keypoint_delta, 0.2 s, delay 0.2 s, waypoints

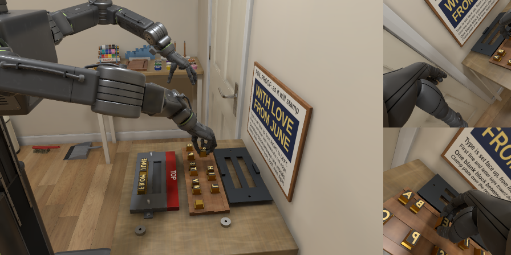R 39 491 762, 0 100 0, 100 0 9, 15, tips 13 25 104, 20 52 105, 6 53 104, -8 34 50, -18 33 45. L -41 342 1032, 0 100 0, -99 0 16, 81, tips 13 10 103, 18 -89 104, 3 -90 105, -11 -90 102, -24 -88 86. Base. Camera 555, 0 47 88, 100 0 0

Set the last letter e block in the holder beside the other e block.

R443496499515500500486500497t502518494i498489496m499492496r500501498l500500499 L500500499499500500500500503 B500500500
